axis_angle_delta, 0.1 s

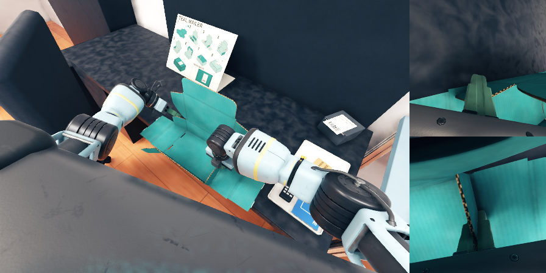R 469 78 760, 14 -4 -99, -30 -95 0, 2. L 619 343 799, 27 -66 -70, -54 -71 46, 0. Base. Head 21 53. Camera 136 25 1384, 56 22 -80, 36 -93 0

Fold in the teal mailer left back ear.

right position: 0.1 -0.3 -1.2; rotation: -0.35 0.76 0.55 0.6; gripper: 0.0
left position: -3.5 -0.1 -0.6; rotation: 0.36 0.93 0.00 10.8; gripper: 0.0
base: 0.0 0.0 0.0
